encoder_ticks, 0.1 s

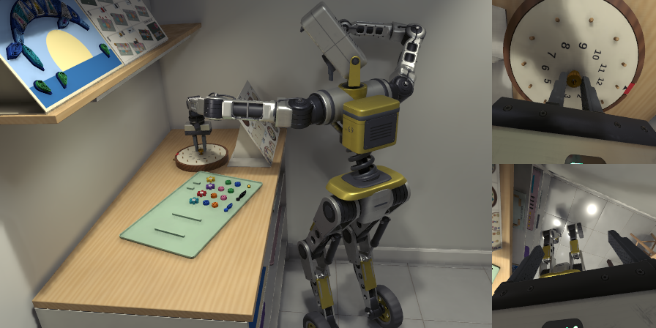R joints 138 46 -107 108 -54 98 -120, 359 -185 302, 0 0 -100, 0 -100 0, 110. L joints 102 61 -117 68 -78 77 154, 492 467 57, 0 0 -100, 52 86 0, 24. Torso joints 387. Base. Camera -1215 955 823, 83 -34 -44, -41 -91 -7
3616,2570,830,3282,1438,3158,683,110,3211,2737,716,2825,1161,2928,3799,24,387,0,0,2048

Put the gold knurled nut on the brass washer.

3616,2570,830,3282,1438,3158,683,110,3199,2736,716,2823,1160,2916,3799,21,387,0,0,2048
